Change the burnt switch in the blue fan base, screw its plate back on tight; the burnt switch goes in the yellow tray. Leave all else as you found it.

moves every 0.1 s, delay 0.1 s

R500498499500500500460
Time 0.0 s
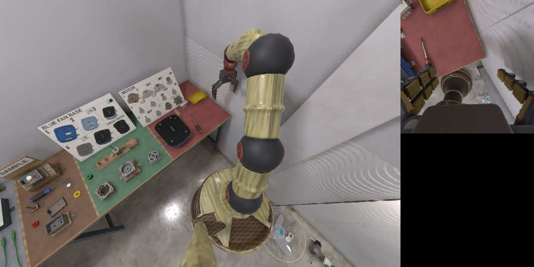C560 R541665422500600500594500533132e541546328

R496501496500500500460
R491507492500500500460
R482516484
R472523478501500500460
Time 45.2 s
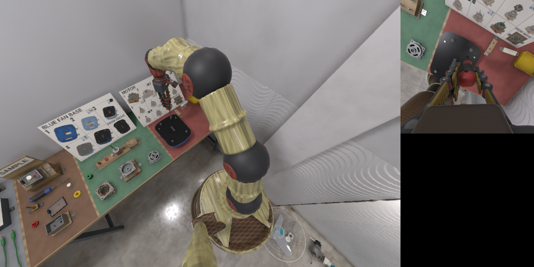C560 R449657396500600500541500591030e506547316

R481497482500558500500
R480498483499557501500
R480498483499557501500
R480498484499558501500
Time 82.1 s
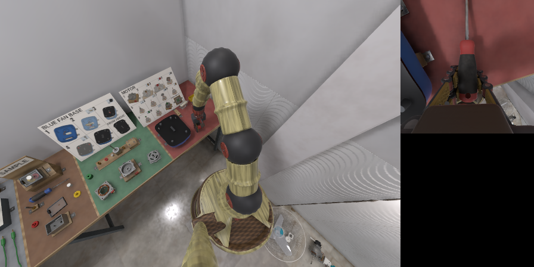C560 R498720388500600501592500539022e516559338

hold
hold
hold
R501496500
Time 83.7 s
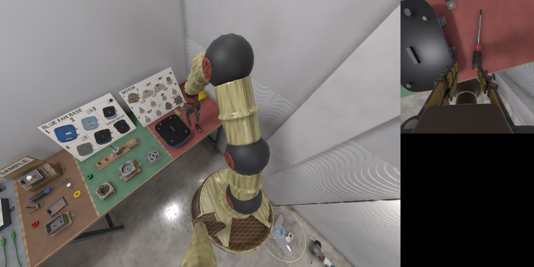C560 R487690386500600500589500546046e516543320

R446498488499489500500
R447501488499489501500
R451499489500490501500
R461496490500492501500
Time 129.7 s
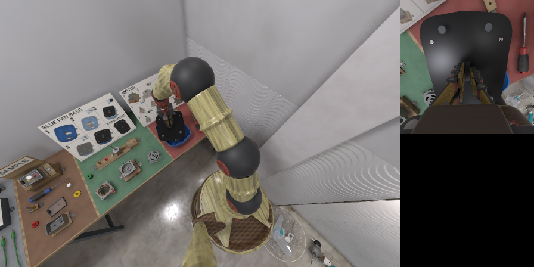C560 R449694382500600500595500530013e497554320

R510500489500472500500
R508503491500478499500
R505505495500487500500
R502504498500495500500
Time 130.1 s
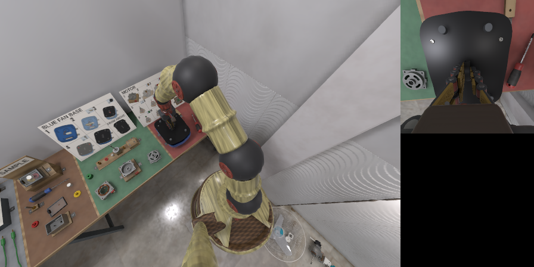C560 R452696378500600500578500563013e499553318

hold
R501499499500500500500
Re497499504
hold
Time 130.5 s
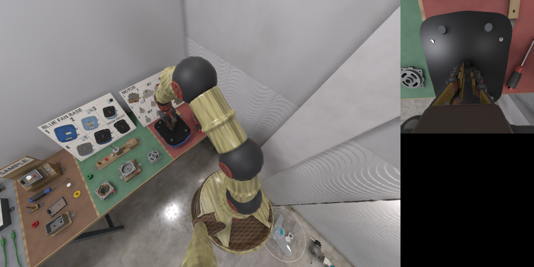C560 R452697378500600500576500565013e499553318

hold
hold
R502498501500498500500
R502499501500496500500
R502499501
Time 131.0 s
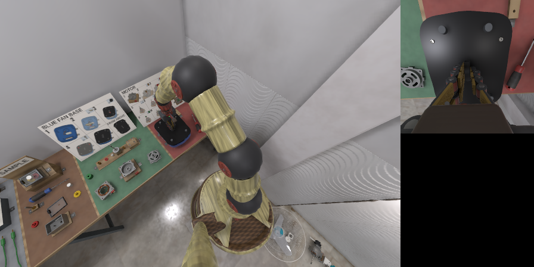C560 R453697378500600500575500566013e499553319

R502499500
R502500500
R501501499
R501502499
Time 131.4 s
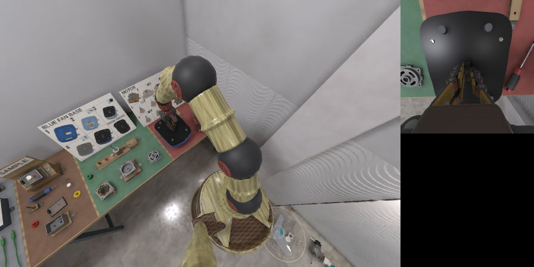C560 R453698378501600500574500567013e499553319

R501501499
hold
hold
hold
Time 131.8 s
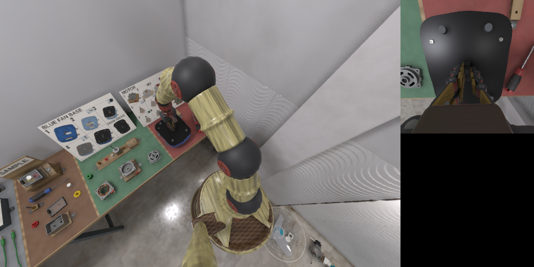C560 R453699378501600500574500567013e498554320

hold
R501500500
R501502500
R501503499
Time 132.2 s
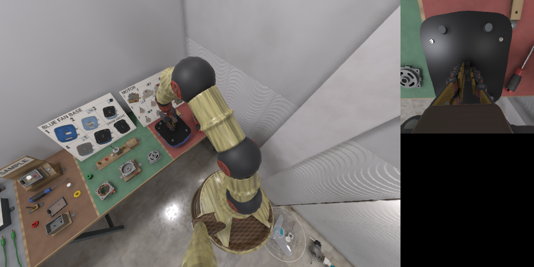C560 R453699378501600500574500567013e498554320

R501503499
R501503499
R501503499
hold
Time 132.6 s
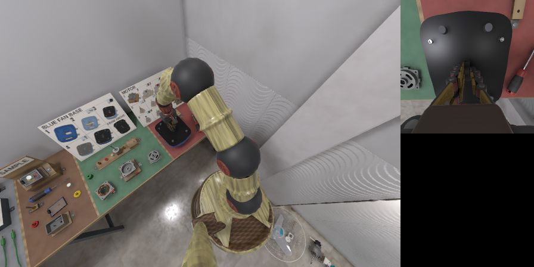C560 R452701378500600500574500567013e497555321

R502500500500499500500
hold
hold
R502500500500499500533
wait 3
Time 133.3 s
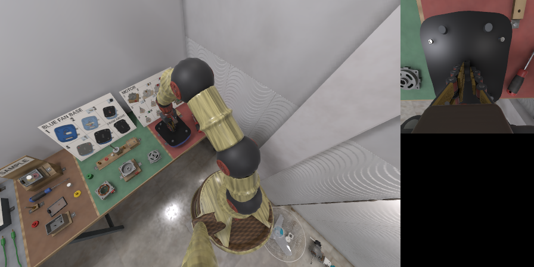C560 R452701379500600500574500567013e497556321

hold
hold
hold
hold
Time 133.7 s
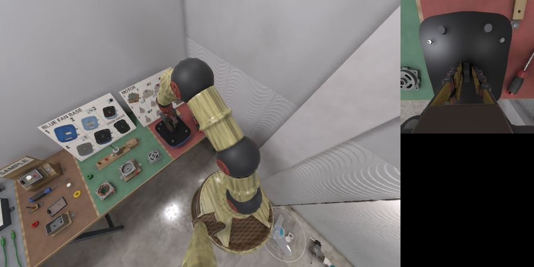C560 R453702379500600500574500568029e497556321

hold
hold
R501498499
R501494499
R501489499
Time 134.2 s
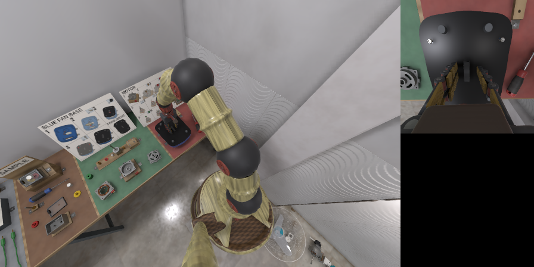C560 R453702378500600500574500568046e497555321

R501480499
R502474500
R503471501500501500500
R507473501500502500500
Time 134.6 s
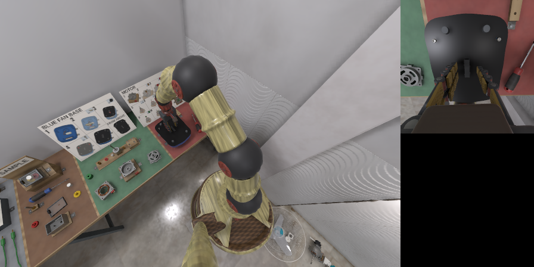C560 R453695378500600500574500568046e499552318

R518481503500504500500
R531490506500506500500
R545500509500509500500
R553506511500511500500
